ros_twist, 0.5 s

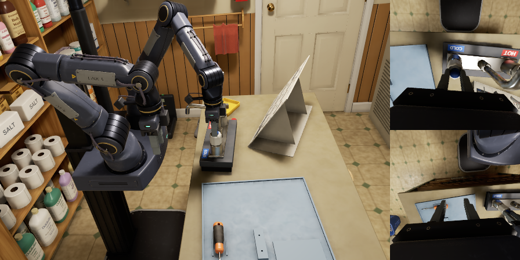R 250 -313 301, 0 1 -100, 0 100 1, 42. L 400 -56 166, 0 0 -100, 6 100 0, 24. Base. Camera 489 -1052 867, -14 81 -57, 99 10 -10

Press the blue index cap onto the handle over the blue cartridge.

right_twist: {linear: {x: 0.001, y: 0.000, z: 0.000}, angular: {x: 0.00, y: 0.00, z: 0.00}}
right_gripper: {position: 0.042}
left_twist: {linear: {x: 0.002, y: -0.002, z: 0.012}, angular: {x: 0.00, y: 0.00, z: 0.00}}
left_gripper: {position: 0.000}
cmd_vel: {linear: {x: 0.000, y: 0.000}, angular: {z: 0.000}}
